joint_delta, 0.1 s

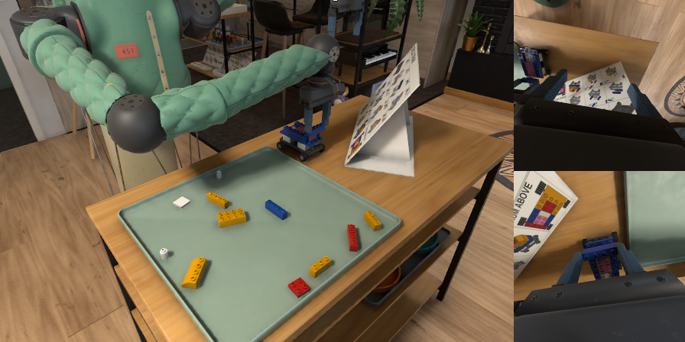R joints 79 -4 -83 92 -101 97 89, 609 332 114, 0 0 -100, 8 -100 0, 63. L joints 31 123 -31 128 115 -76 17, 438 600 300, 0 0 -100, 0 100 0, 110. Torso joints 613. Base. Camera 1260 -322 558, -69 46 -55, 57 82 -3

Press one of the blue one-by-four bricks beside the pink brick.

R501500499500501499502490 B500500500
